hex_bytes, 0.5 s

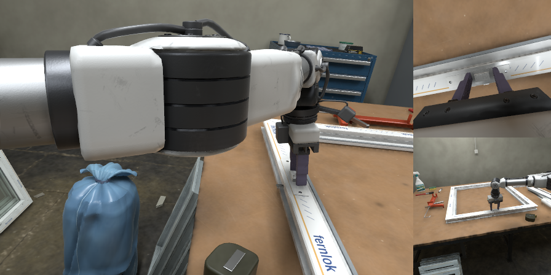R 221 300 540, 18 98 -1, -6 0 -100, 47. Camera 359, 3 40 92, 100 -8 0

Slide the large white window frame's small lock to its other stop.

8187FA4967F77FC7FE000
